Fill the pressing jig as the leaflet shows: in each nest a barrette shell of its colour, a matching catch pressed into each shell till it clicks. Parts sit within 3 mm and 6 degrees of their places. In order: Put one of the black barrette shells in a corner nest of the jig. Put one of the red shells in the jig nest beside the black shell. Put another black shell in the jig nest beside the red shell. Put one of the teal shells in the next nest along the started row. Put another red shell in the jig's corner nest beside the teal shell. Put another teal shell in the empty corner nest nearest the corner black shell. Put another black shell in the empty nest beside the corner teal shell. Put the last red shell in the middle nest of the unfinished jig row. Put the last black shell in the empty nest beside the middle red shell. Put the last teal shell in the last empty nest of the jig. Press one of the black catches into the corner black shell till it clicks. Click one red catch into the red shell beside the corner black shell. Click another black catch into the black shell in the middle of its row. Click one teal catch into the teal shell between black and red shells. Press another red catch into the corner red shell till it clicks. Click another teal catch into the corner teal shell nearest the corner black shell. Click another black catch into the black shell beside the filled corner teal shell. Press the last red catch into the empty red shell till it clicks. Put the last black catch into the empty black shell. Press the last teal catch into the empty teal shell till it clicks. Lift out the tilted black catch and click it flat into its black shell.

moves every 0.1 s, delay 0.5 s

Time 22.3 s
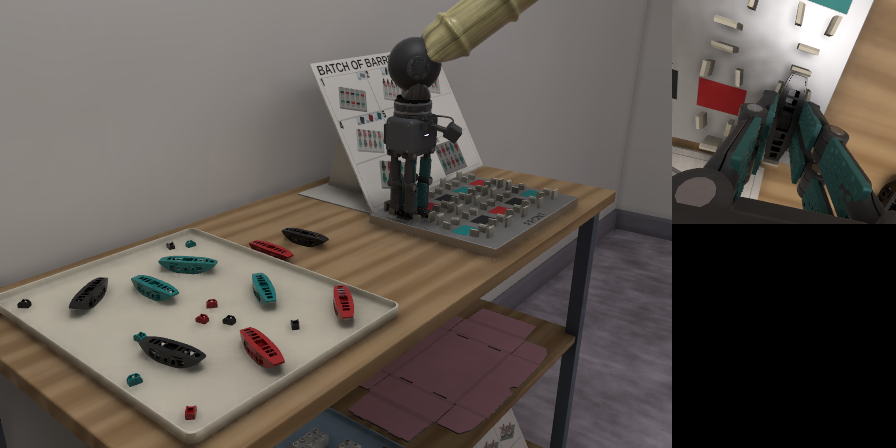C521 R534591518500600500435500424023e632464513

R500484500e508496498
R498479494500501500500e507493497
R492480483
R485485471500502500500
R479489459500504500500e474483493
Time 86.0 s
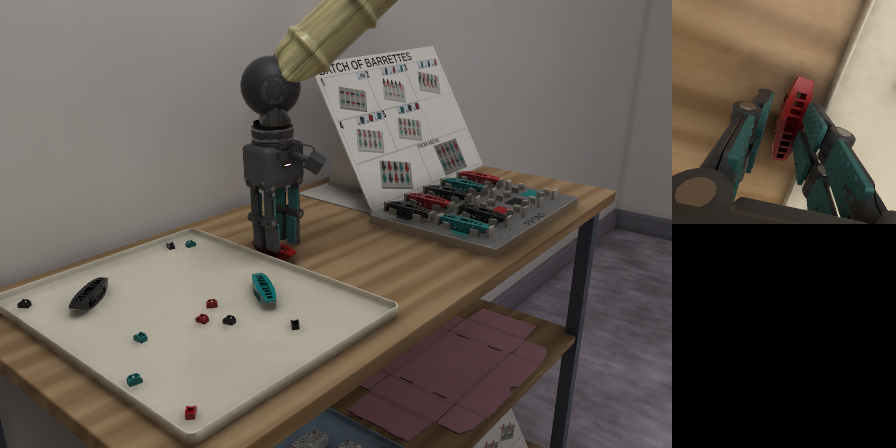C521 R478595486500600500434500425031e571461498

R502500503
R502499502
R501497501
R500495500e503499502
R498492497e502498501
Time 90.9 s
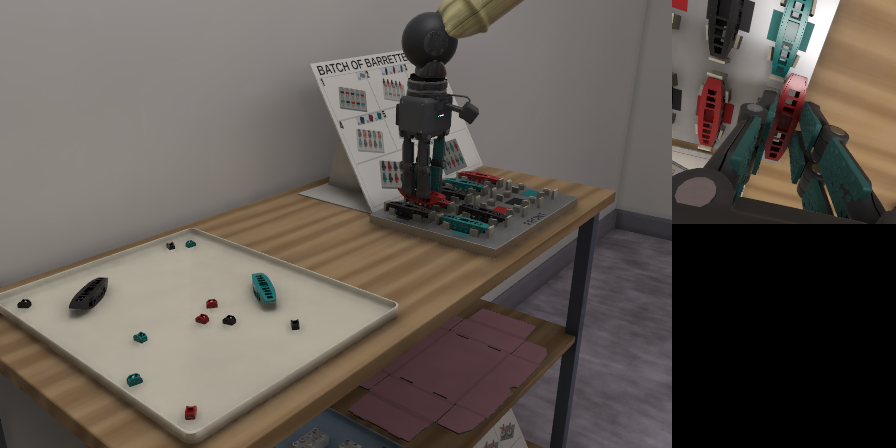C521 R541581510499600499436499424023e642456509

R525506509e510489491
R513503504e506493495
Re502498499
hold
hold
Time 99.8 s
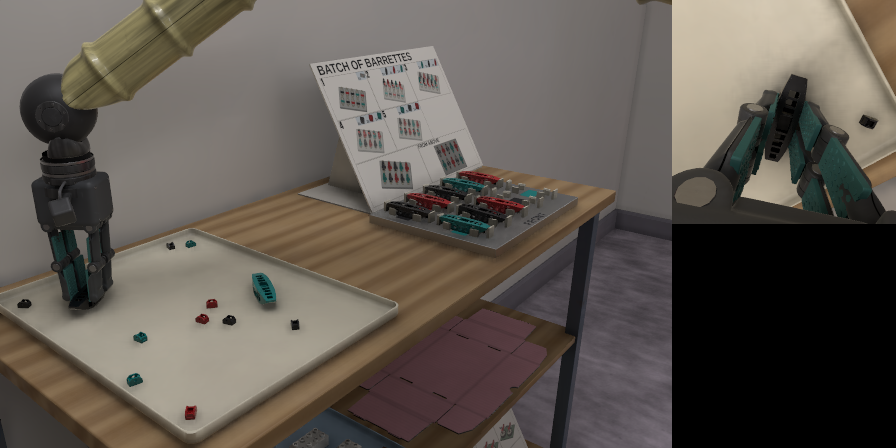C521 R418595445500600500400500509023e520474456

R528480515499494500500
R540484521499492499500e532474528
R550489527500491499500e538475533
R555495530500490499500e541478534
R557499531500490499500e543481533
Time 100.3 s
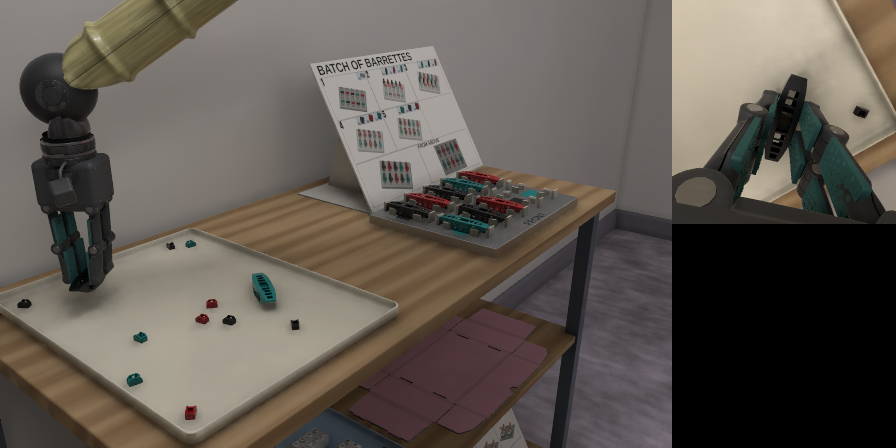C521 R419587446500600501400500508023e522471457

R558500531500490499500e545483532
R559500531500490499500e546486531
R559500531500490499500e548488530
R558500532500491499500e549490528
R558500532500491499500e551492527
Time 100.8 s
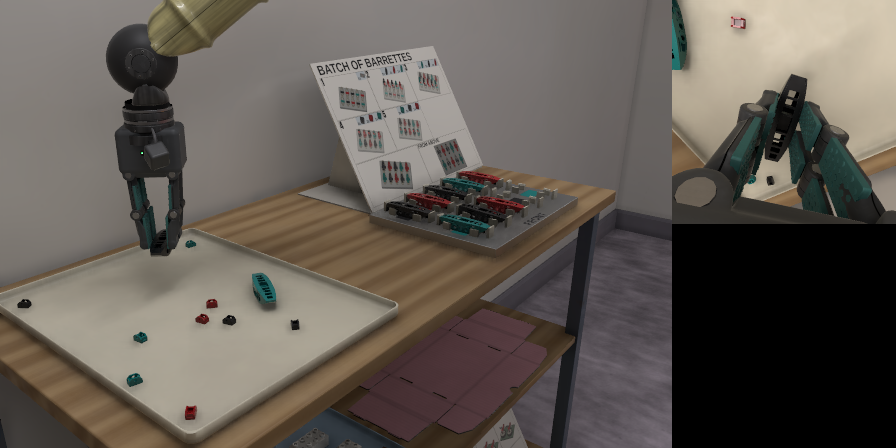C521 R444581459499600500400499492023e540457471

R558500531500490499500e552494525
R557500530500490499500e553496523
R557500531500490499500e555498522
R558500531500490499500e557500520
R558500531500490499500e559502518
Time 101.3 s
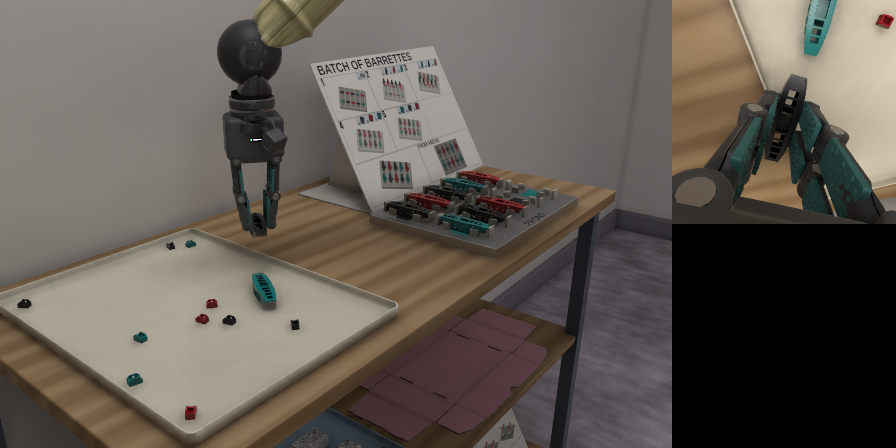C521 R475582476499600500403499474023e566449488

R557500532501490499500e561505516
R557500532501491499500e563507513
R558500532500491499500e564509510
R558500531500490499500e566511508
R558500531501490499500e566514505
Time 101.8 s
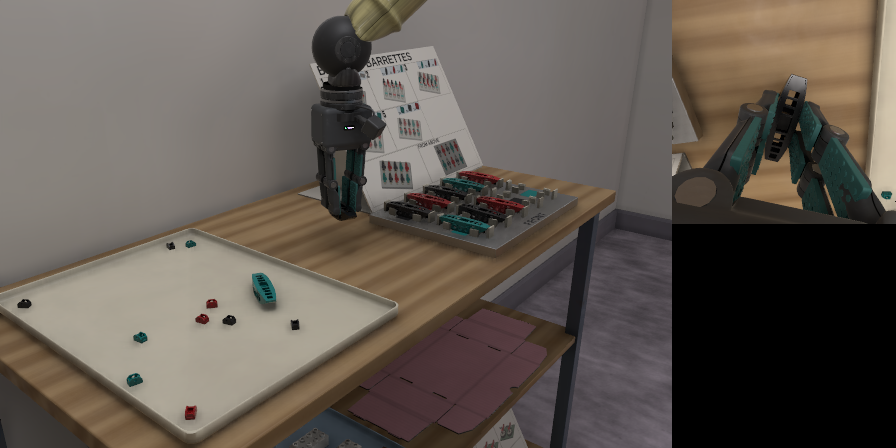C521 R507582492499600500410499457023e596447501

R558500532501490499500e567517501
R558499532501490499500e568521498
R556499531501491499500e563522495
R552500529501492498500e553516491
R549501527500492498500e538500487
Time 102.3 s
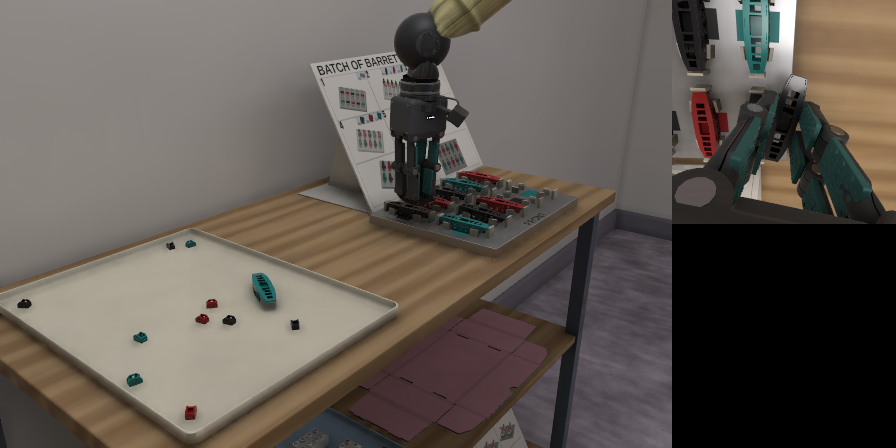C521 R538582509499600499419499441023e632452508

R547503526500493498500e527490485
R544505525501495499500e513478484
R536507519e500473486
R526504514e493475490
R513502507e494486495
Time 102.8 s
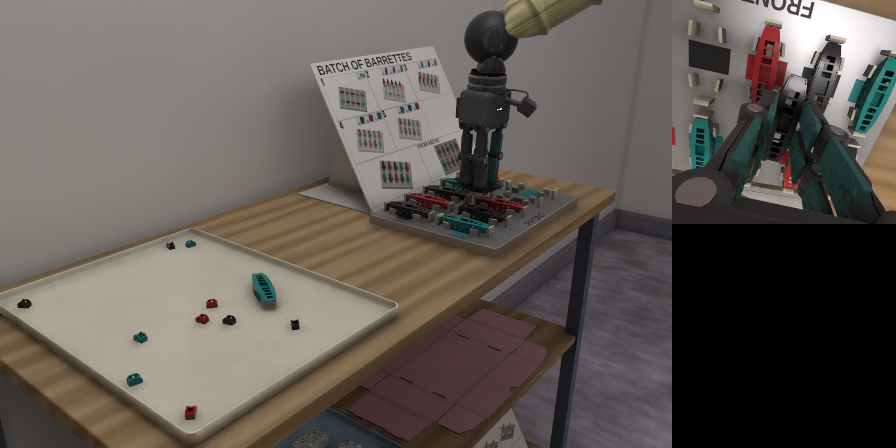C521 R567582525499600499431499428023e668463506

hold
R501500500
R500500500
hold
R499499499
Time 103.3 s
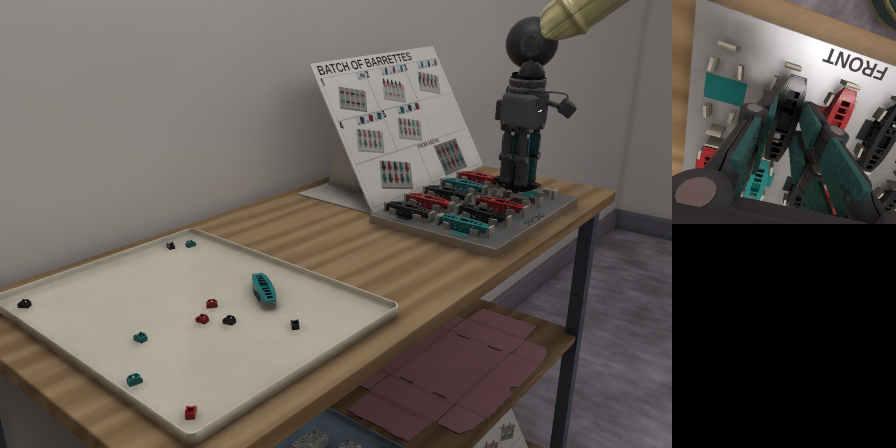C521 R586585535499600500435499424023e675454499

hold
R499499498
hold
hold
hold
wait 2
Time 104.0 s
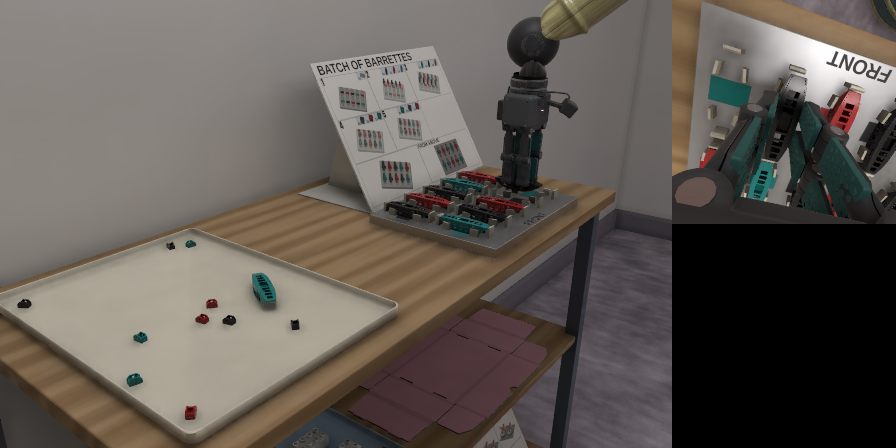C521 R586585535500600500435500424023e674452498

hold
R500503500e494498501
R500507501e489495502
R499511501e486495503
R499512500e485496504
R500511500e486496503
R500508500e487495502
hold
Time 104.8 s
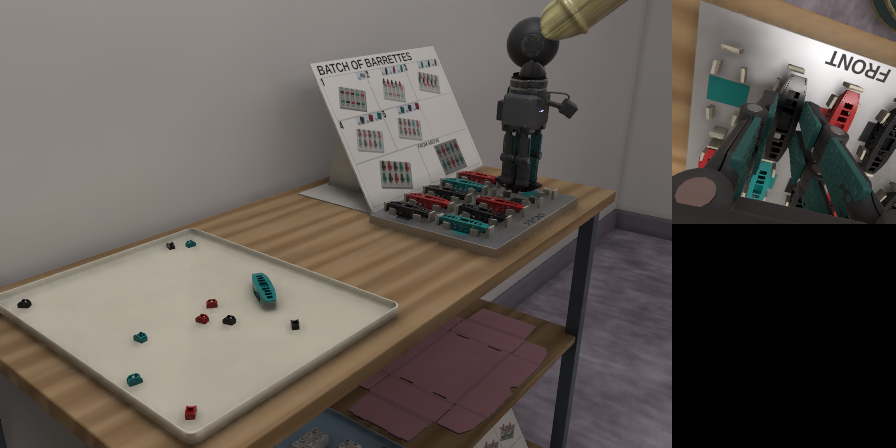C521 R586585535500600500435500424023e673452499

hold
hold
hold
hold
R500501499500500500517
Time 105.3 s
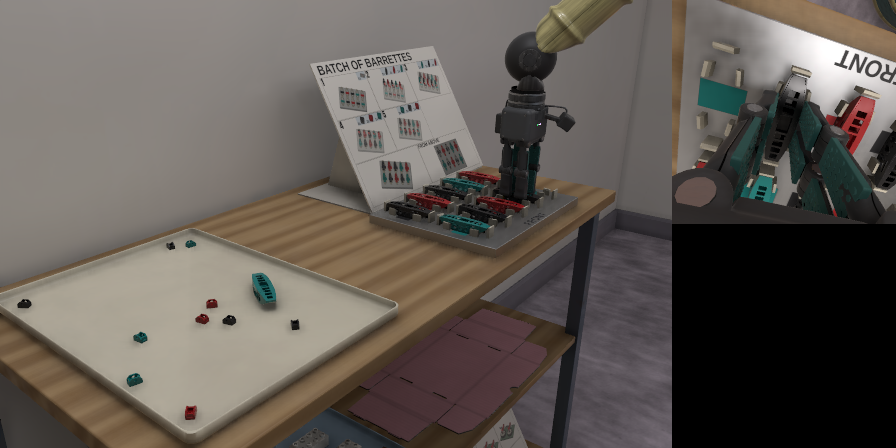C521 R586591535500600500435500424023e665449500

hold
hold
hold
R499494500e495492497
R499485500e490480491
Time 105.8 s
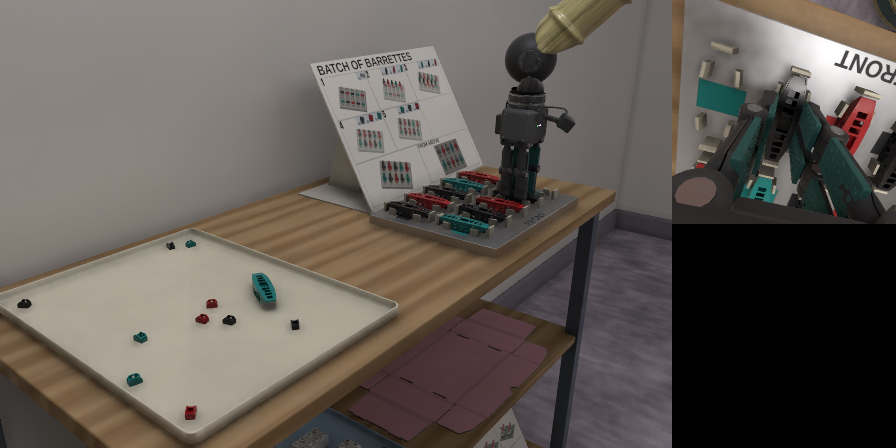C521 R586591535500600500435500424023e665449500

R495480495e479470487
R487480488500502499500e469467487
R476483479500505499500e466472490
R467488472500507500500e466479493
R461492467500507500500e460482494
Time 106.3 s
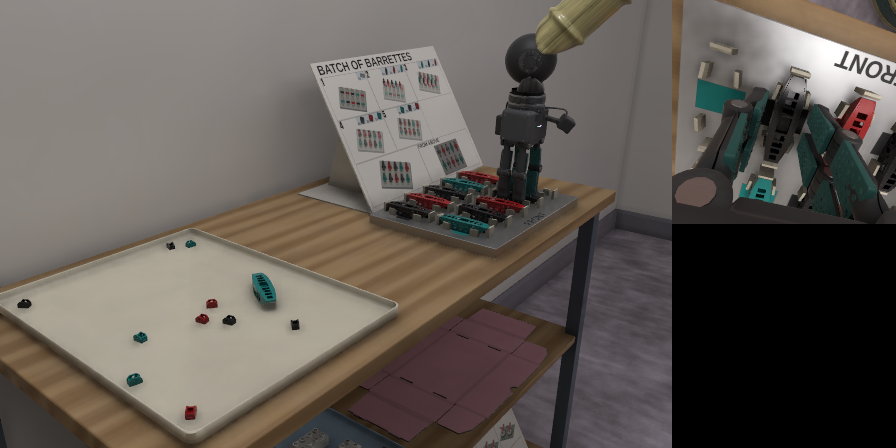C521 R586591535500600500435499424040e664448500

R455497463500507500500e452484494
R452499460500508500500e447486493
R452499460500508501500
R451499460499508501500
R451500460499508501500e446492487
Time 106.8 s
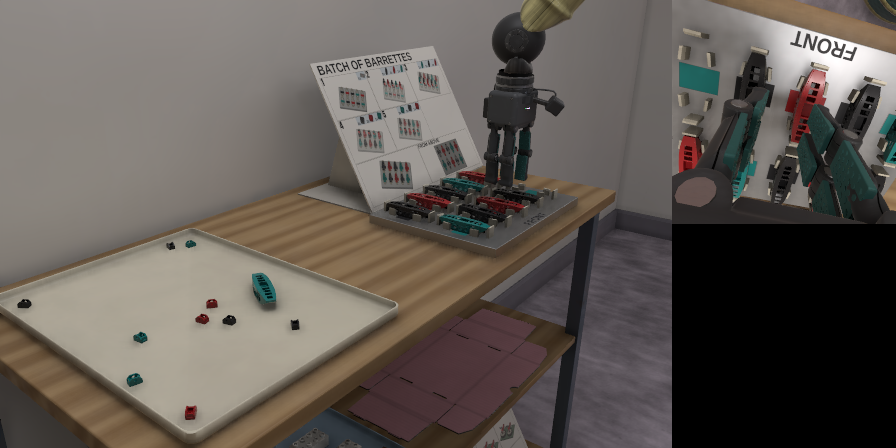C521 R576582527500600500430500428040e648433494

R451500460500508501500e448493485
R452499460500507500500
R452499460499507501500
R451499460499508501500
R452499462500508501500e454499477
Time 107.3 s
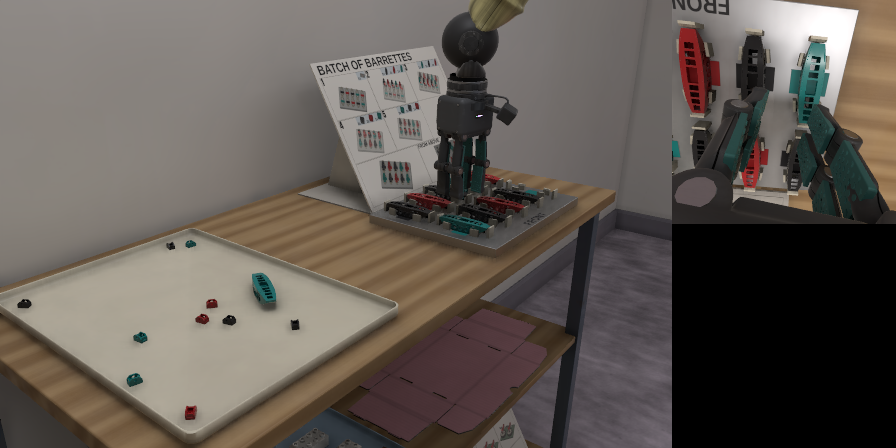C521 R551581507500600500421501439040e618425489

R452499462500508501500
R452500461499508501500
R452499461499508501500e459503475
R452499461500507500500e461505475
R452499462500507501500
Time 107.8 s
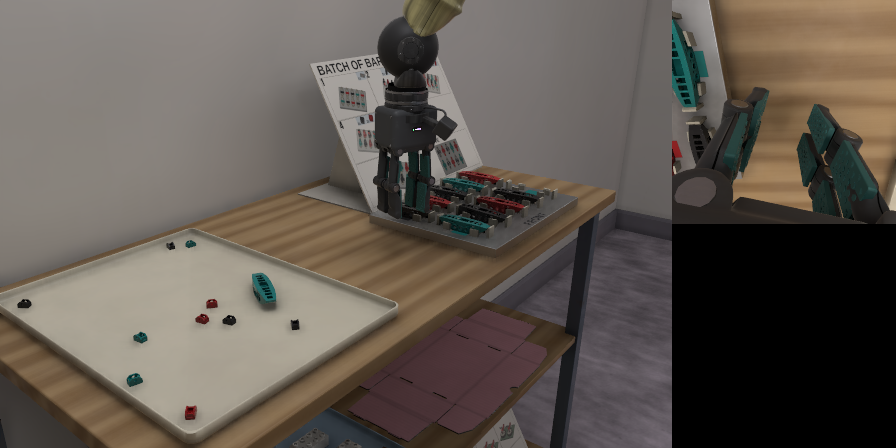C521 R528582487500600500414500450040e588421477

R454501463500507501500
R458502466500506501500
R465504472e475510483
R474504480499501501500
R486503489
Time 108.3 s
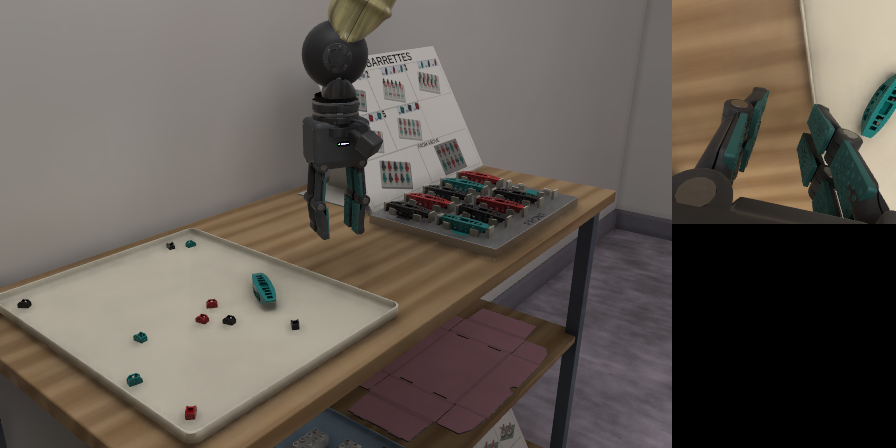C521 R502581466500600500407500463040e565422463

R495501495
R499499499
hold
hold
hold
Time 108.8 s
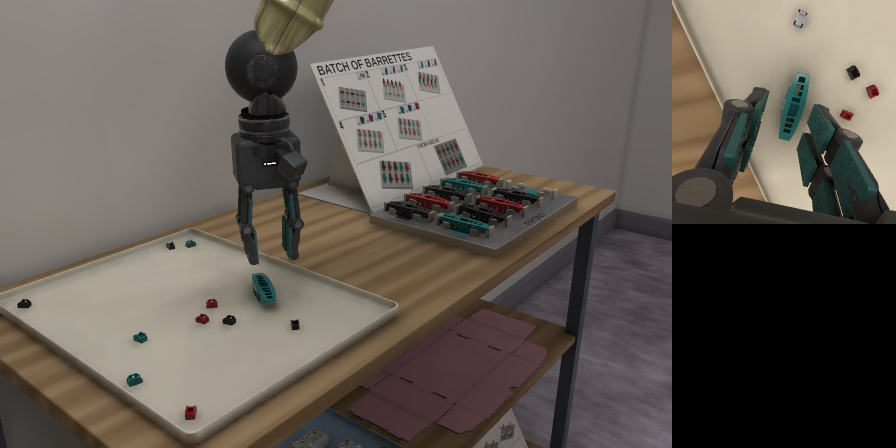C521 R479583448500600501404500472040e548427451

hold
R500500501
R501500502
hold
hold
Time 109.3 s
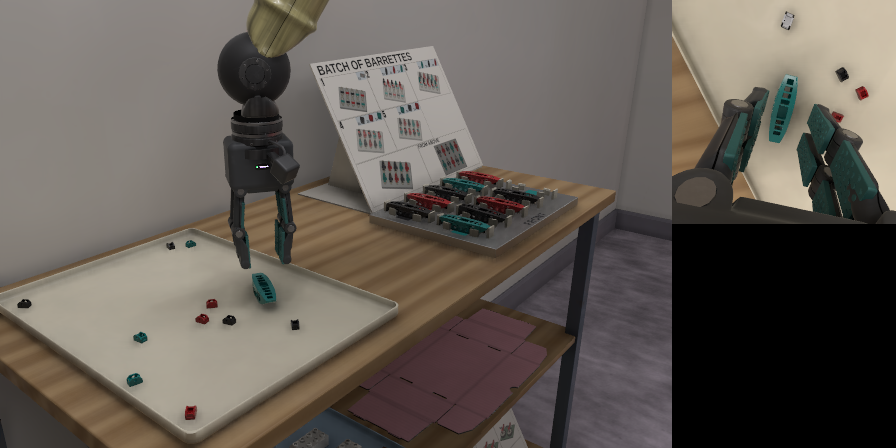C521 R477583446500600500404500472040e547427450

hold
R499500499
hold
hold
hold
R500499500500490500500
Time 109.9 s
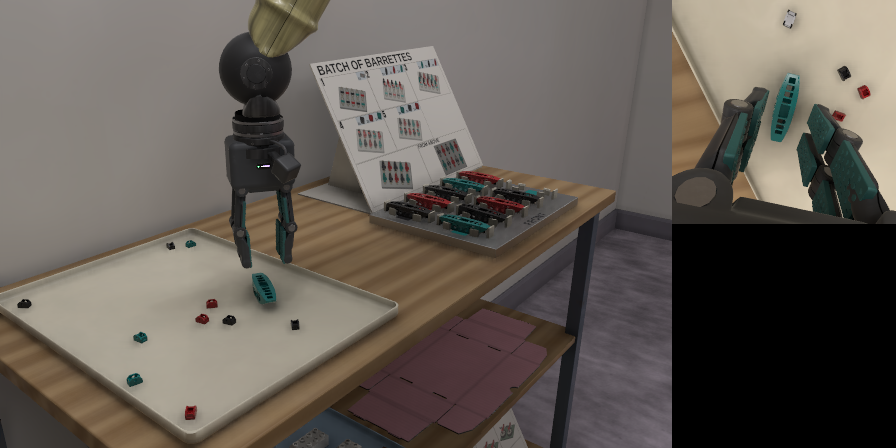C521 R477583446500600500404500472040e548427451

R500499500500478500500
R500500501500466500500
R500501500500456500500e511514531
R500501500501452499500
R499500501501451500500e513518533
R499500500500451500500
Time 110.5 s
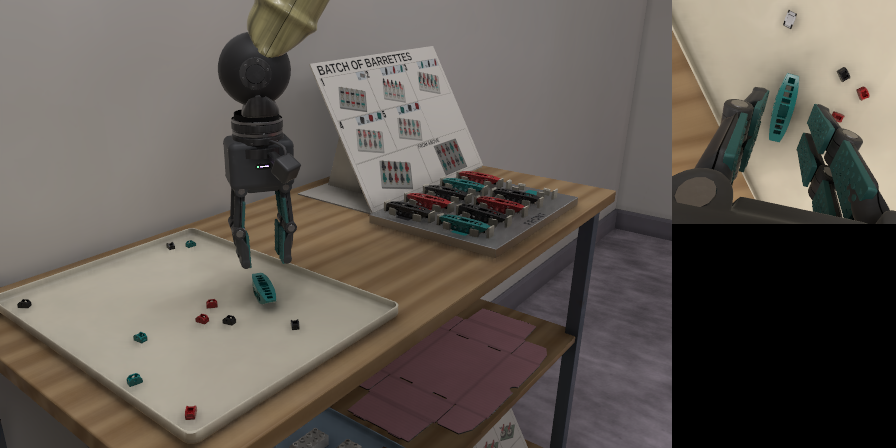C521 R477583446500600500406500467040e548428452

R500500500499452500500
R500500500500451500500e512520529
R499499500500451500500
R500500500500451500500
R500500501500452500500e509520521
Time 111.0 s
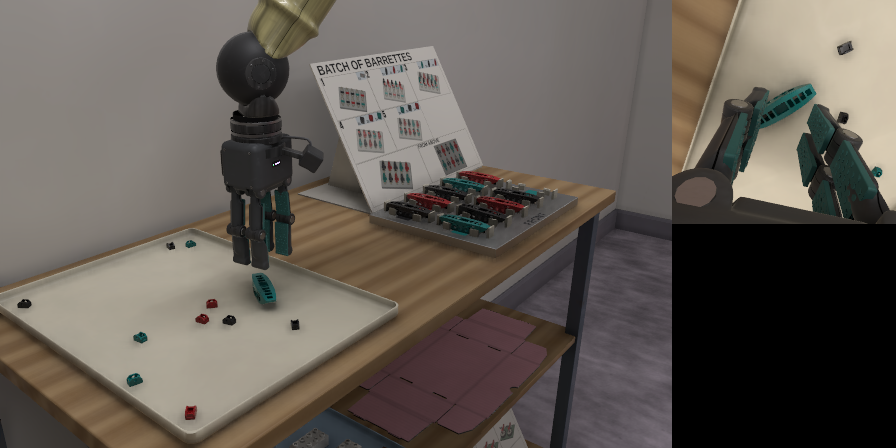C521 R477583446500600500458500409040e554435467

R500500500500452500500
R499500500500452500500e508520519
R499500500500451500500
R500500501500451500500e508518516
R500500500500451500500
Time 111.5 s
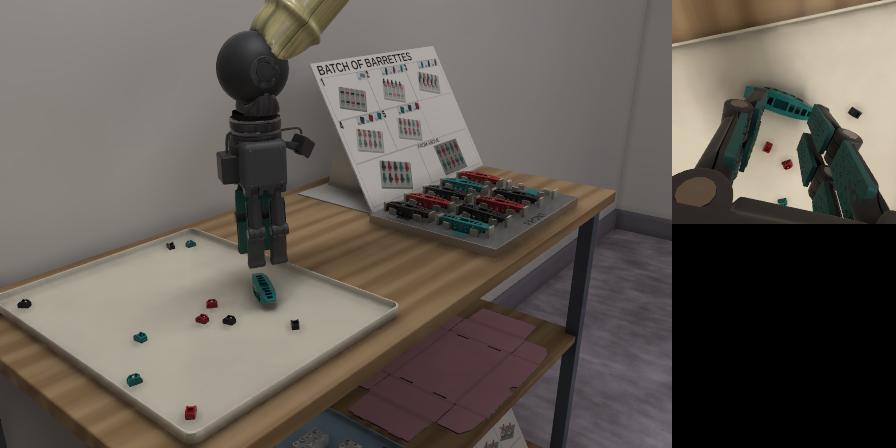C521 R477583447500600500546500411040e560445481

R500500500500454500500e505516512
R499500500500467500500
R500500500500483500500
R500500499500494500500
hold
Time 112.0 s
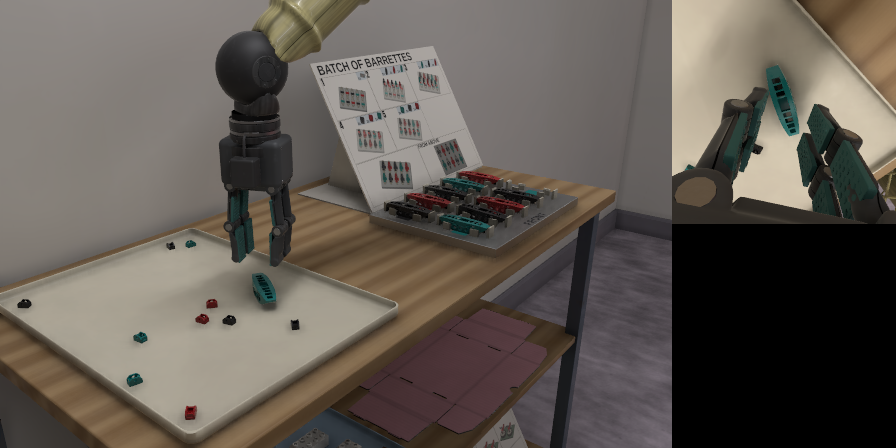C521 R476583447500600500596500474040e564456491

hold
hold
R500511501
R500521501e493512501
R500524501e493514502
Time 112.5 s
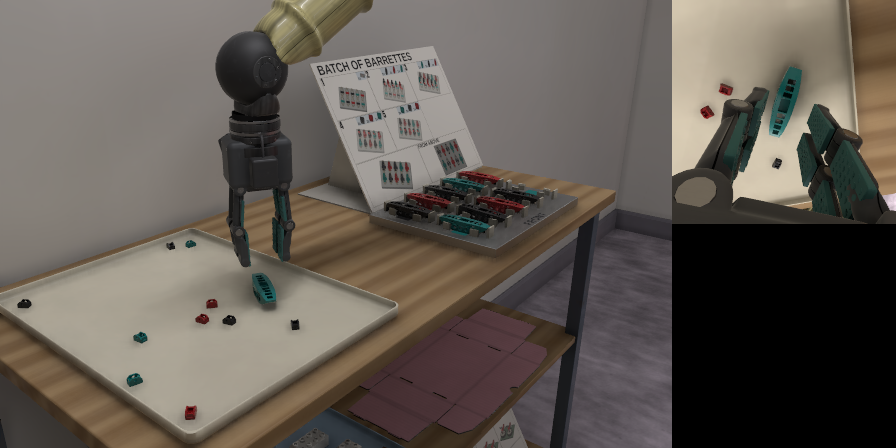C521 R477583448500600500595500533040e566460495

R500520501e493511501
R500514500e495507500
R500508499e497504500
Re499502500
hold
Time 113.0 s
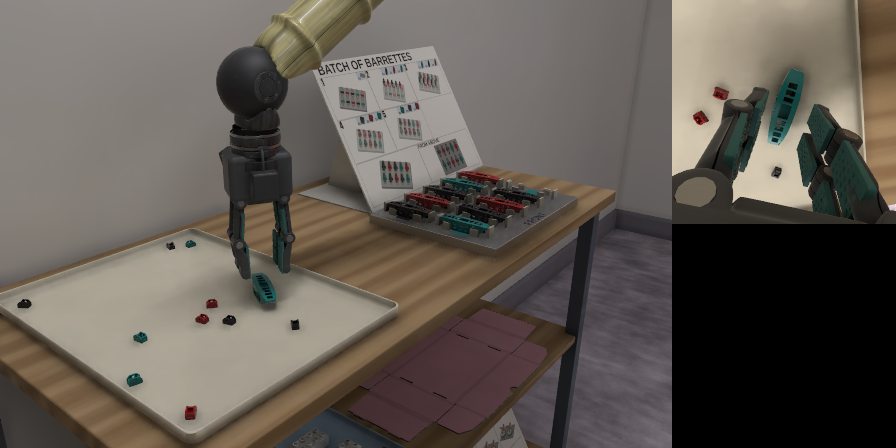C521 R476589448500600500595500532040e564463495

hold
hold
R500500500500500500460
hold
hold
hold
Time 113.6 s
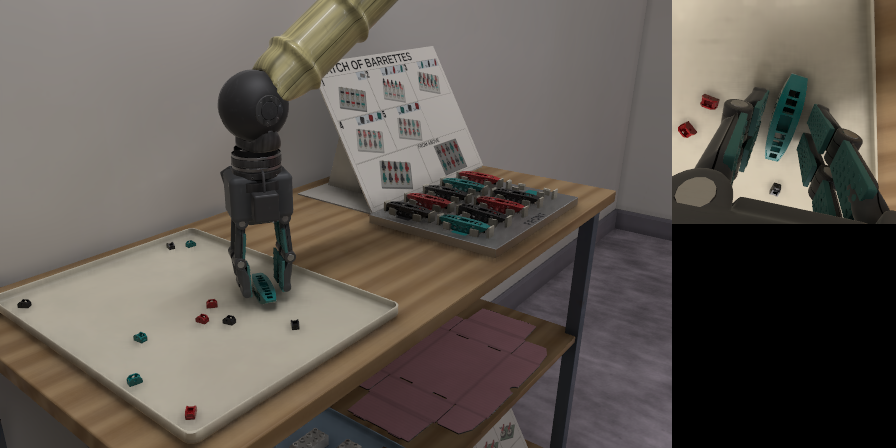C521 R476595448500600500595500532040e562466495

R500493500
R500482500
R505476503500503500500
R513476510501510500500e521485506
R523481519500518500500
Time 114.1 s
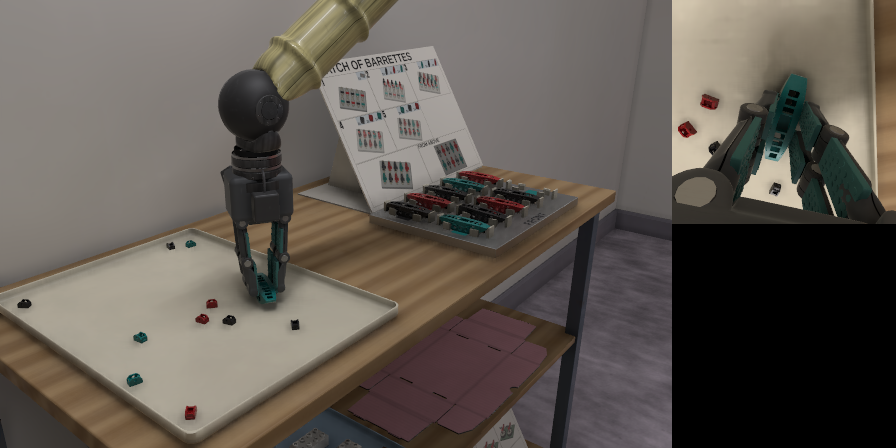C521 R476595448500600500595500532023e562466495

R533484528500525500500
R541490533500530500500e546485514
R545495536500531500500e550490515
R548499540500531499500e552492514
R549500541500532499500e553494513
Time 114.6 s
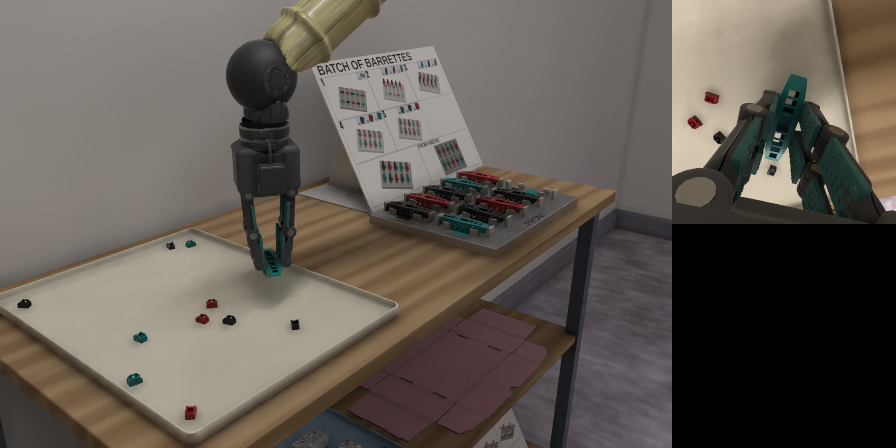C521 R480585451500600500597500522023e568461496

R548500539500531499500e553496511
R548500539500531499500e554497509
R547499540500531499500e554499507
R548499540500531499500e556501505
R549500541501532499500e557504503
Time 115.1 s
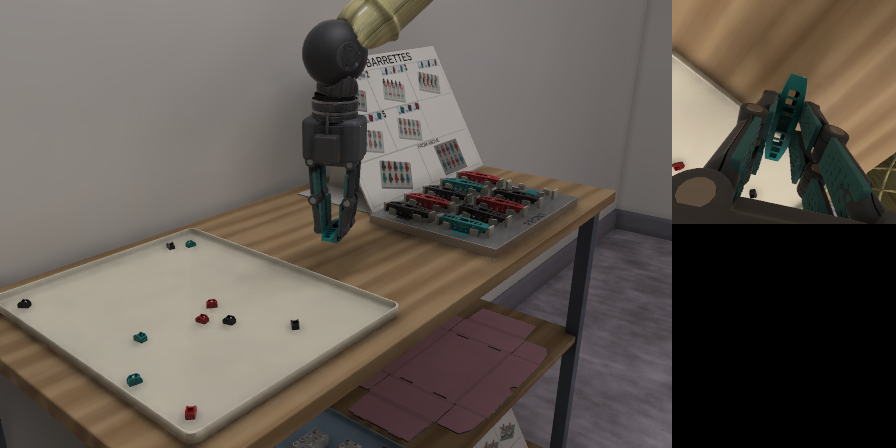C521 R504581471499600500594501467023e593454504

R548500540501532499500e556506501
R548500540501531499500e555507499
R547499540501531499500e555509497
R548499541500532499500e555512495
R548499540500531499500e553514493
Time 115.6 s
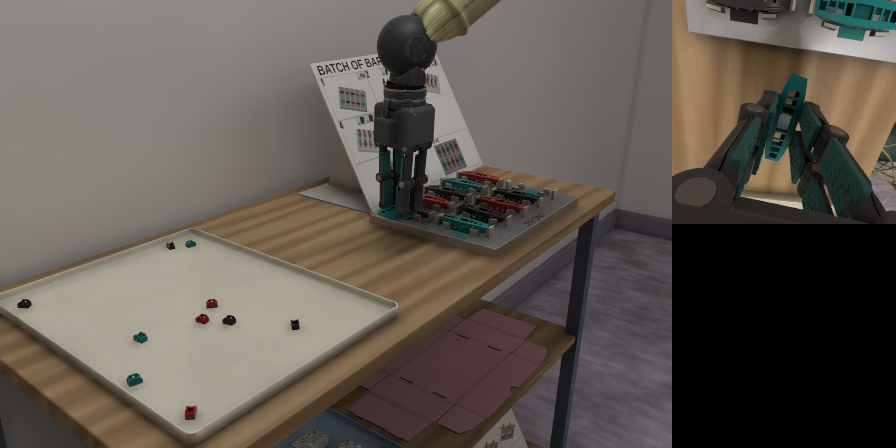C521 R530581492499600499560500420023e624454509

R548500540501531499500e550514491
R547500540501531499500e538503488
R546499539500530498500e520479483
R547499540500531498500e499453478
R547500538501528499500e482445478
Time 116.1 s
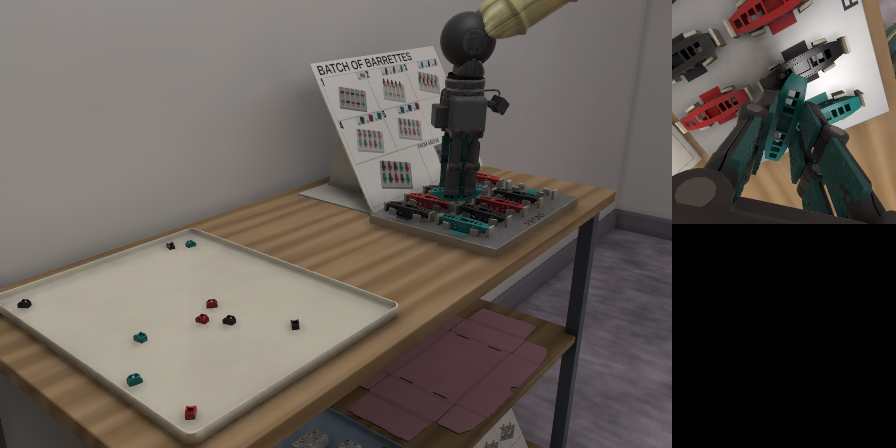C521 R556581514499600499505499400023e656460508

R544501536501522499500e475452482
R536503529501515499500e475469489
R526505522e481483495
R516505514e487492499
R507503508
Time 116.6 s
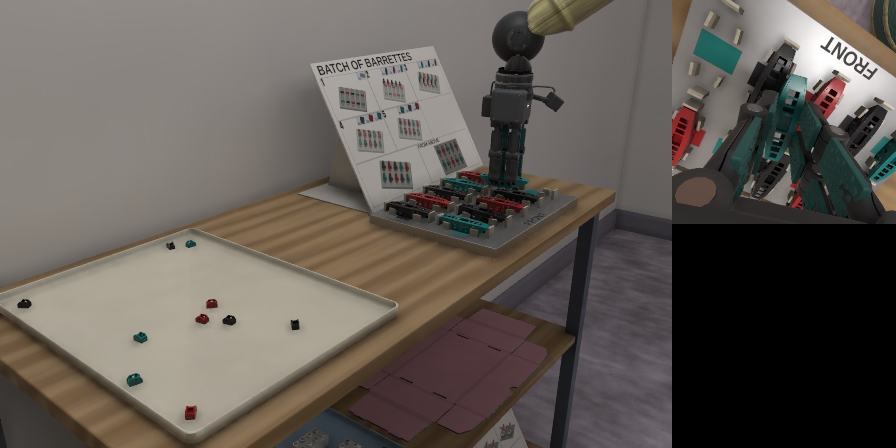C521 R579582533499600498455498411023e672455501

R501501502
hold
hold
hold
hold
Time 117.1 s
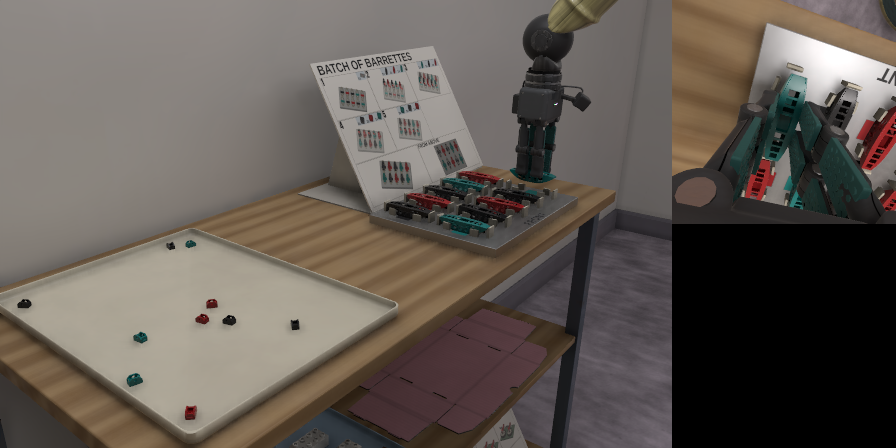C521 R596584547500600500435499424023e663440495

R499499498
hold
hold
hold
hold
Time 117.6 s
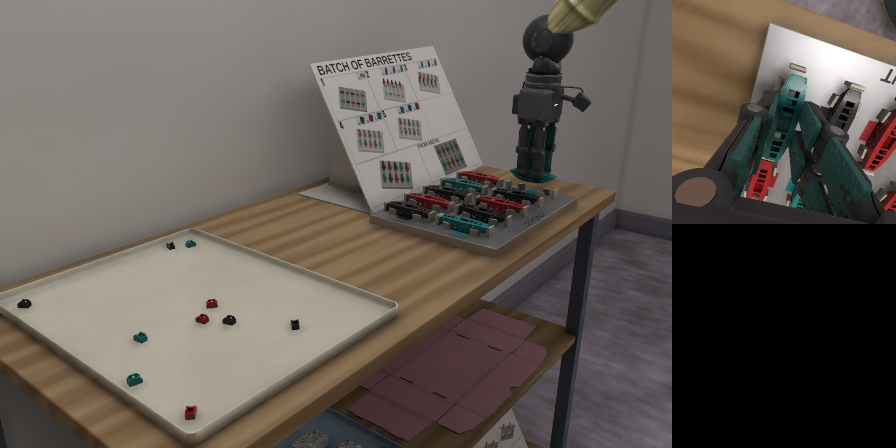C521 R596585547500600500435500424023e662440495

R500503499e494499501
R500508500e488498503
R500511500e485499504
R500512500e486500504
R500511500e490502504
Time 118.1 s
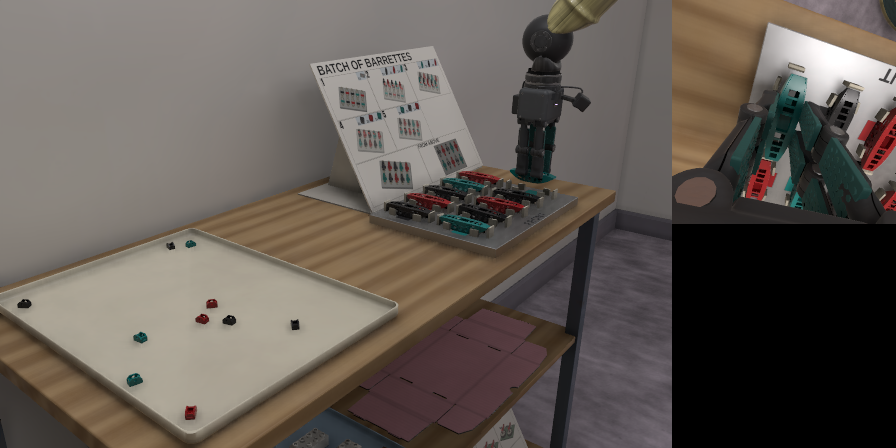C521 R596585547500600500436500424023e662440495

R500508500e494504504
R500504499e498503502
Re500501500
hold
hold
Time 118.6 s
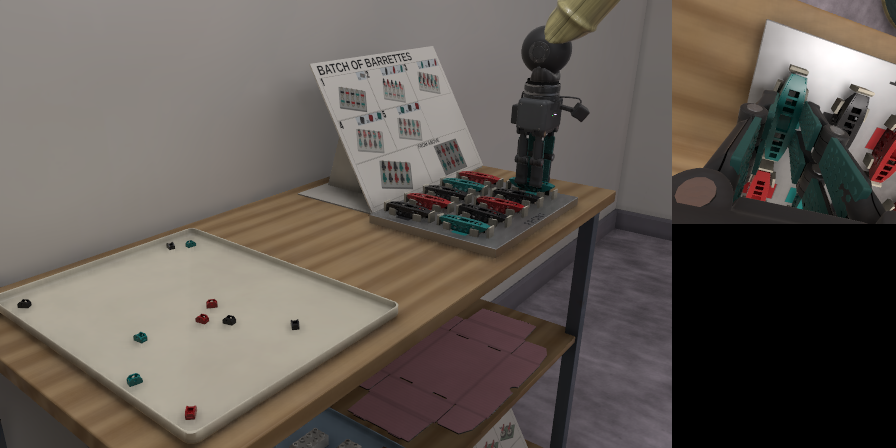C521 R596590547500600500436500424023e656439497

R500500499500500500510
R500500499500500500508
hold
hold
R499498500
R499490500
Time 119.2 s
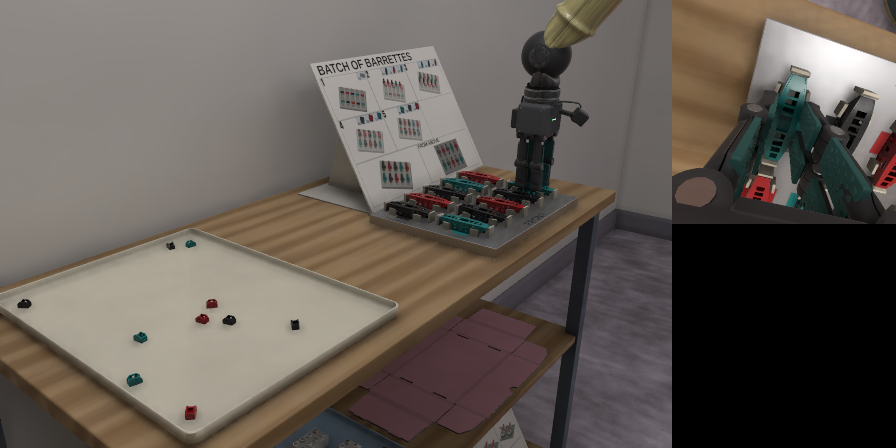C521 R596591547500600500436500424023e655440497

R499482498
R493480490500502500500e499486491
R484483481500505500500e490483491
R473486472500507499500e476480490
R466490464500508499500e466478489
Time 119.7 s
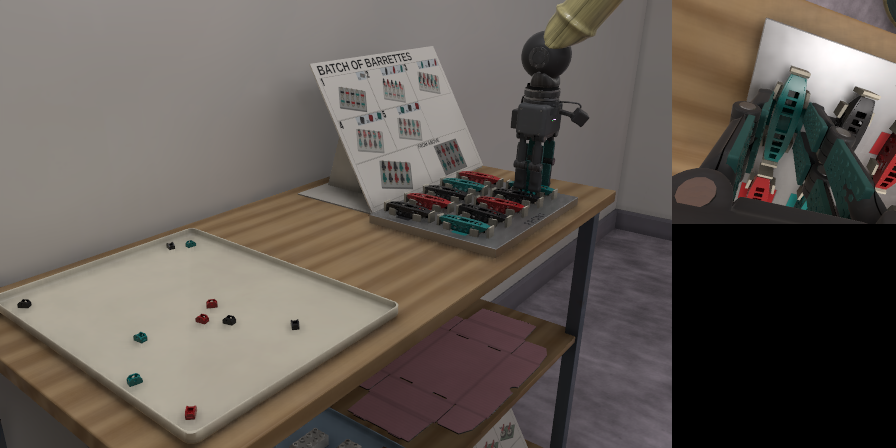C521 R596591547500600500436500424031e655440497

R462494458500509500500e458478489
R458497453500510501500e452479489
R457499452500509500500e448482487
R456500453499509500500e446484485
R455500453499509501500e445486483
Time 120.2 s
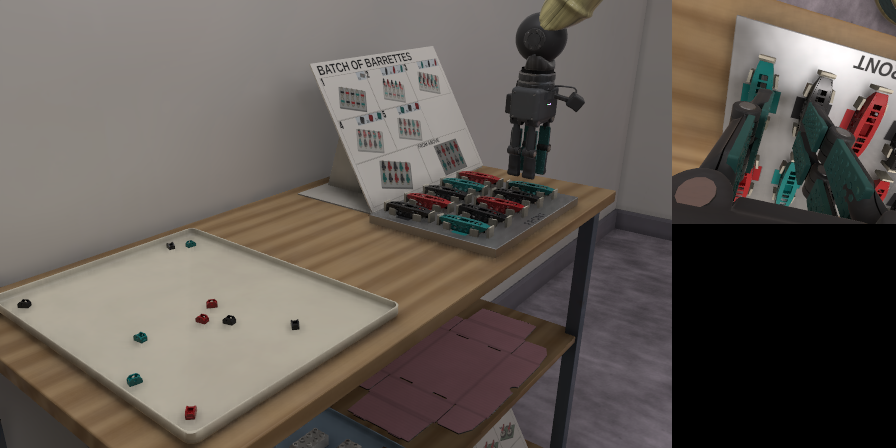C521 R589583540500600500431500428031e651432493

R455499453500510501500e446487480
R456499452500510501500e447489478
R457499453499509501500e449491476
R457499453499509501500e451494474
R456500453499509500500
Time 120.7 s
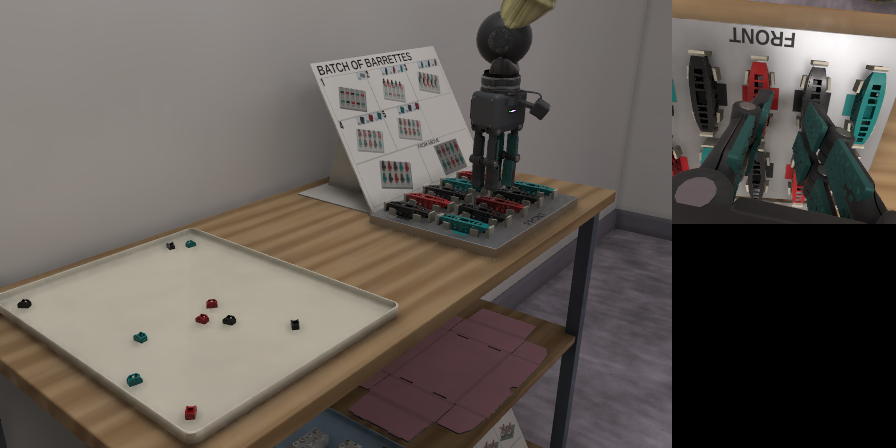C521 R567581516501600500420501441031e623421485

R456499453499509501500
R456499454500509501500
R456499454500509501500
R455499453499510501500e463501469
R456499454499510501500e467502470
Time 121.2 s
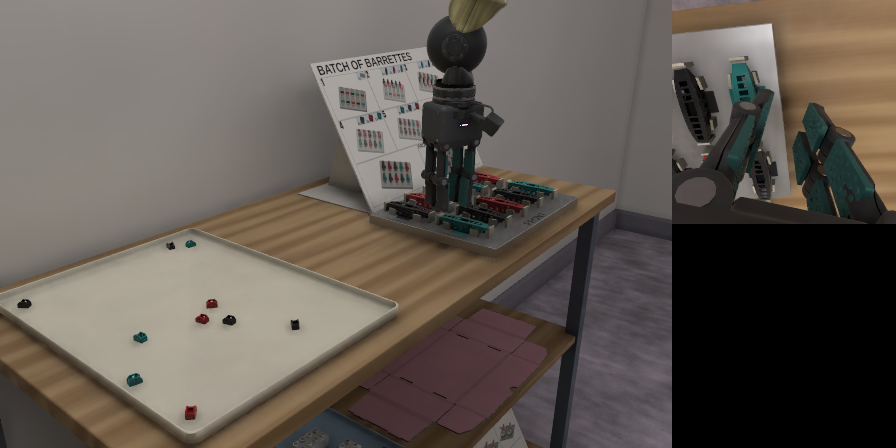C521 R544581490500600501410501456031e592414471

R456500454499509501500e467503467
R455499454500509501500e469504465
R456499454500509501500
R460503458499507501500
R465508463499505500500
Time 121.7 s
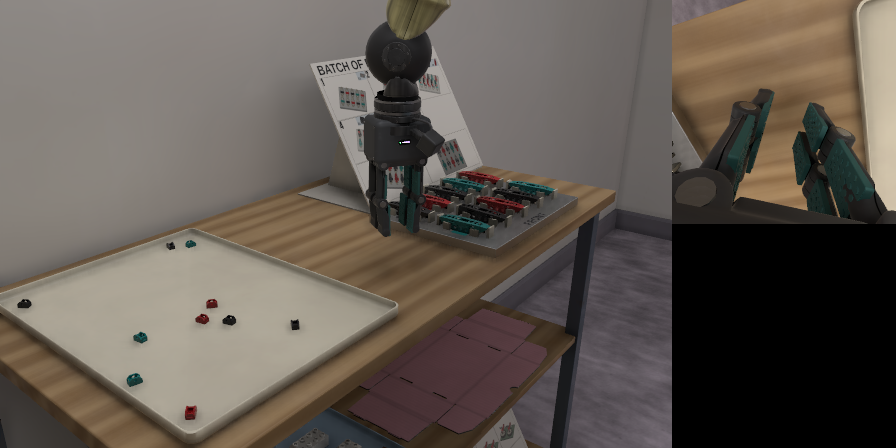C521 R523581467501600501405501470031e567413452

R472509472
R480507481500501501500
R490504490
hold
hold
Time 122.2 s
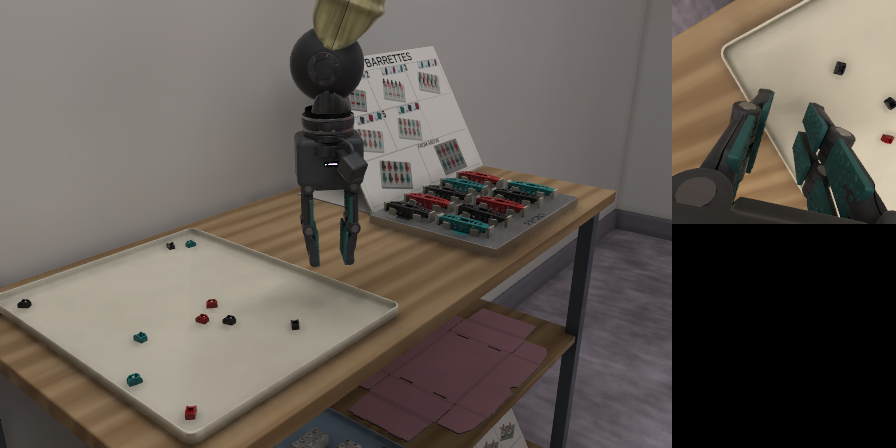C521 R497582440500600501401500488031e550416432

hold
hold
hold
R500500501
R501500502
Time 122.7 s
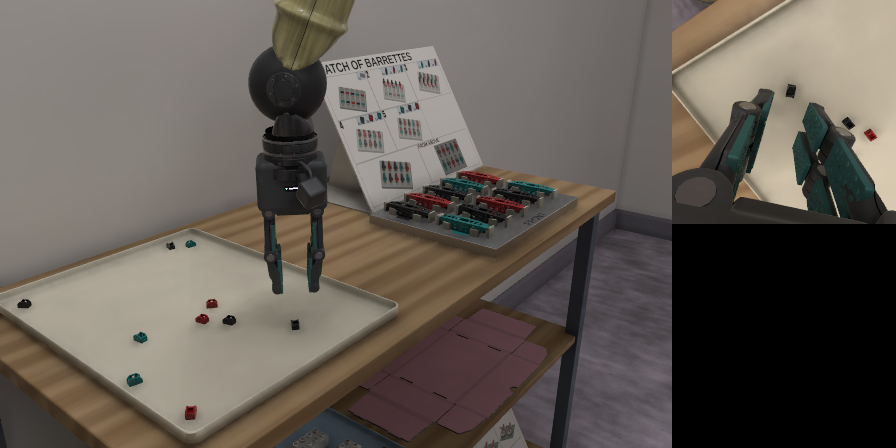C521 R488585431500600500400500491031e542419425

R501500502
hold
hold
R498507497500494500490
R495515494500488500500
R496524495500491500500
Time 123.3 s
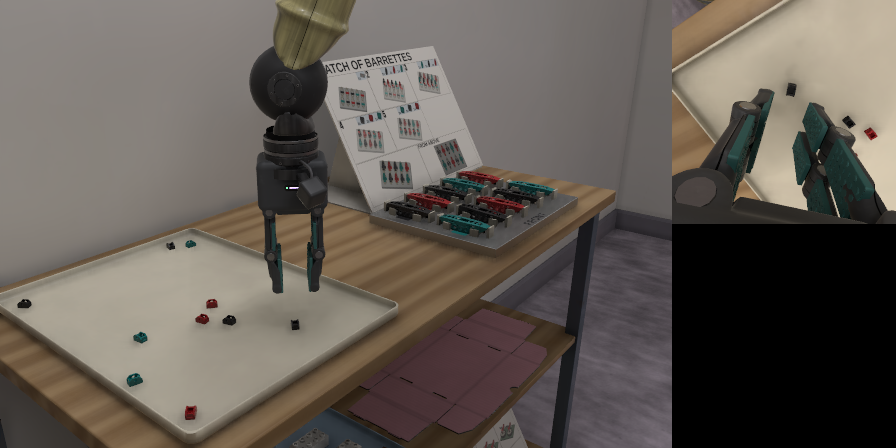C521 R489585431500600500400500491031e542419425

R499527498
R500520500500499500500
R500510500
hold
R500500499
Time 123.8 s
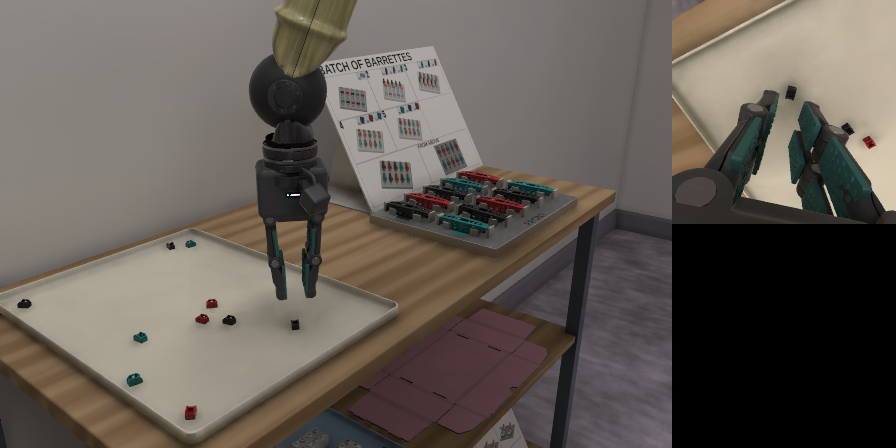C521 R488587431500600500401500485022e540422426

hold
hold
R500500500500500500479
hold
hold
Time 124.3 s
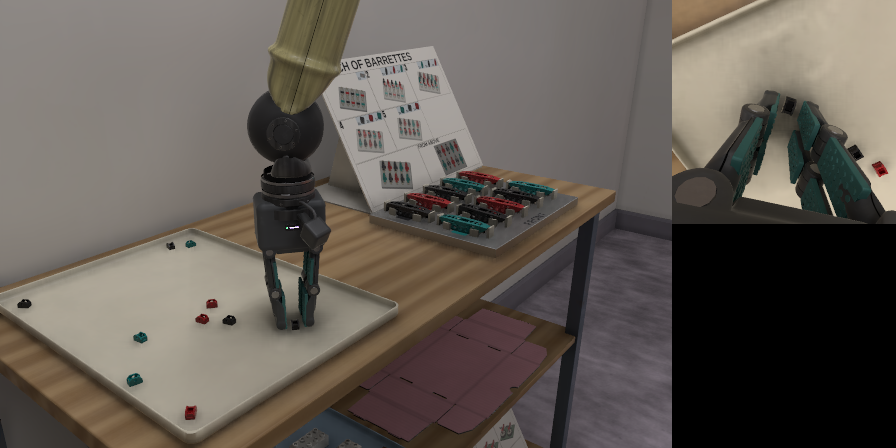C521 R487597430500600500402500479021e534428427

hold
R500498500
R500489500
R501479501e515485505
R506473509500498500500e523482512
